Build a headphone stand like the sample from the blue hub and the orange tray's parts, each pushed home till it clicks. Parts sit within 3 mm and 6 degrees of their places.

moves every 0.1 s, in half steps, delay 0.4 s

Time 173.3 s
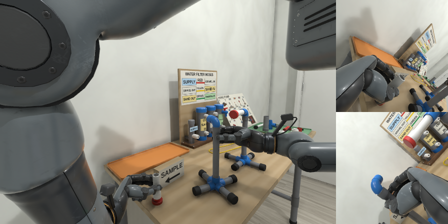C509 R540540375401499484484499599013t517531623i525561624m506561624r486561621e658524304 L489572360589519542542504409014t517468623i525438625m506438624r486457556e474489283

L500518500
L500518500
L501518497t503464483i498521491m500517491
Lt503461479i498524490m500519490
L501510497t504457476i498526489m500521489
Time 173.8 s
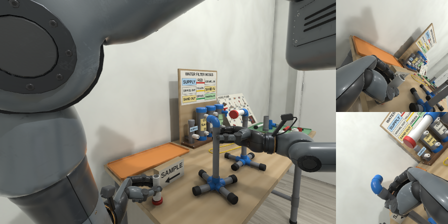C509 R540540375401499484484499599013t517531623i525561624m506561624r486561621e658524304 L489574360589519542542505409014t518468623i525438625m506438624r486457556e475491284

L501498497t505457475i498525489m500520490
L499486498
L499474498
L500464500t507460478i498523490m500520490
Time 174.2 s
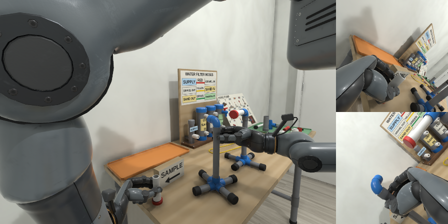C509 R540540375401499484484499599013t517531623i525561624m506561624r486561621e658524304 L489575361589518542542505409013t519467623i525438625m506438623r486457556e476492284

L501468502t506466483i498520492m500517492
L501476502t505469486i499518493m500515493
L500488500
hold
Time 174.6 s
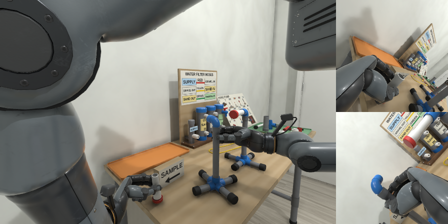C509 R540540375401499484484499599013t517531623i525561624m506561624r486561620e658524304 L489571360589519542542504409013t517467623i525439625m506438624r486457556e473487281

hold
L501488502
L502474503504502502500
L510454510511504509500
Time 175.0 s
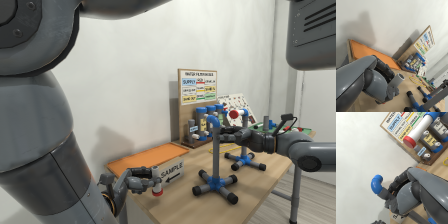C509 R540540375401499484484499599013t517531623i525561624m506561624r486561621e658524304 L489567360589519542542504409013t518468623i525438625m506438624r486457556e472484280

L518436519519508516500
L528422529526512523500
L536416538533514530500t506464482i498521491m500517491
L543416541538516534500t507460479i498523490m500519490
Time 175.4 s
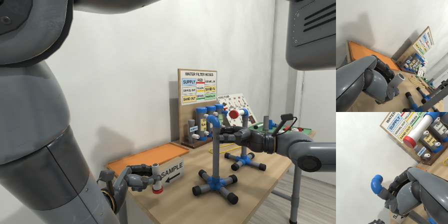C509 R540540375401499484484499599013t517531623i525561624m506561624r486561621e658524304 L490563361589520542541507409013t518468623i525438625m506438624r486457556e471480279

L543422541540516536500t507457475i498525489m500521489
L543430541541518537500
L542438544541518537500t506459477i498524489m500519490
L542448544540516536500t505465483i498520491m500516492
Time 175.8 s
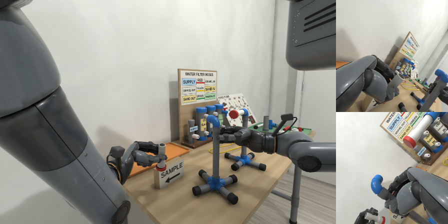C509 R540540375401499484484499599013t517531623i525561624m506561624r486561621e658524304 L497546367587529539529534410013t518467623i525438625m506438624r486457556e469472277

L544456542540516536500t505469486i498518493m500514494
L543468541540518536500
L543476541541518537500m500514493
L543486541541516537500t505465482i498521491m500517491
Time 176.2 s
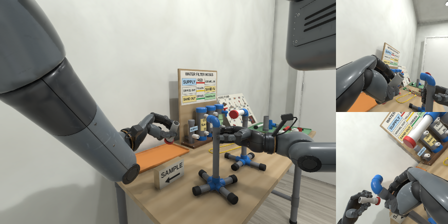C509 R540540375401499484484499599013t517531623i525561624m506561624r486561621e658524304 L506531376583541539504564424013t518467623i525438625m506438623r486457556e468470278

L545494540540516536500t505461479i498524490m500519490
L543500538536516534500t506457475i498526488m500520489
L543506534533514530500
L542510522526512523500
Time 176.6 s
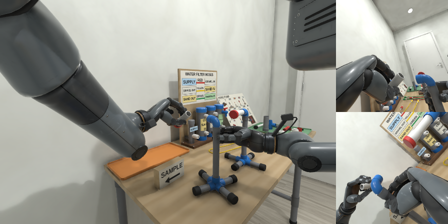C509 R540540375401499484484499599013t517531623i525561624m506561624r486561621e658524304 L516525385575550543475582448013t519467623i525438625m506438624r486457556e467474283

L538514510517508517500
L528512502508504509500
L518508497t505460478i498525489m500519490
L509504499t504464482i498522491m500517492
